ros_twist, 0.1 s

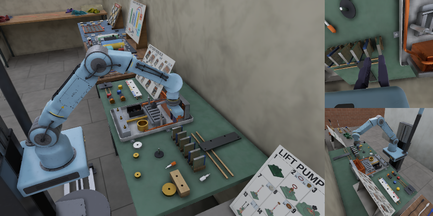R 630 -97 147, -1 1 -100, 1 100 1, 18. Base. Camera 284 -844 772, 30 77 -57, 92 -38 -3

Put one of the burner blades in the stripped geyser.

twist: {linear: {x: 0.071, y: 0.024, z: -0.098}, angular: {x: -0.01, y: -0.08, z: -0.09}}
gripper: {position: 0.018}
cmd_vel: {linear: {x: 0.000, y: 0.000}, angular: {z: 0.00}}
